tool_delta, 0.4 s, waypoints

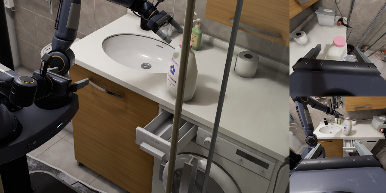R -203 802 1158, 44 32 84, 88 1 -47, 110. L 177 930 1691, 76 45 -47, -51 -3 -86, 110. Camera 1219, 3 60 80, 100 -5 0

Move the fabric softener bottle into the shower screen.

R500500501 L466457489450517522500
